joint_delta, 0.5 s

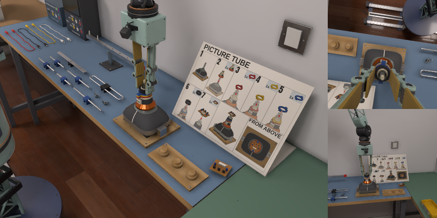R joints -34 33 121 0 26 144, 559 351 182, 0 0 -100, -94 35 0, 40. Torso joints 156. Base. Camera 1012 -377 710, -37 71 -60, 88 47 1

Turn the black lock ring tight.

R500498504502491760515
